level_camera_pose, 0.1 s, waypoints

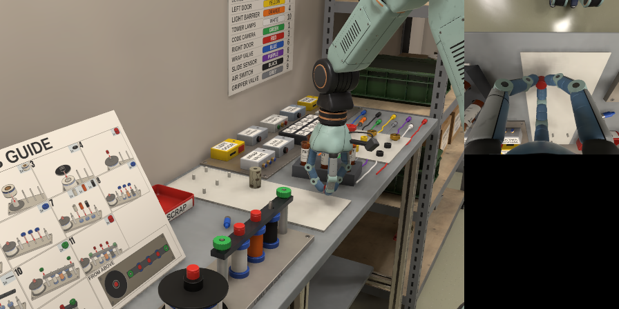R 212 499 1122, 0 100 -1, -87 -1 -49, 12, tips 0 -14 146, 11 7 146, -12 7 146. Base. Camera 543, 0 35 94, 100 0 0
R553625530500600499413499451012t500500500i500500500m500500500 B500500500

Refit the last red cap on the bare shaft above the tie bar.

R553624530499600499412499452001t500516491i481488487m521488486
